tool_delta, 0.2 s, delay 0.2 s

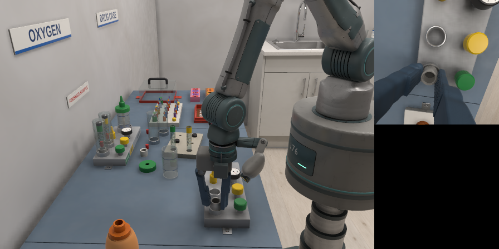R 77 489 632, 0 100 0, 99 0 -17, 25. Base. Camera 549, -1 40 92, 100 2 0

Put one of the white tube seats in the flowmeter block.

R500500504500500500511 B500500500
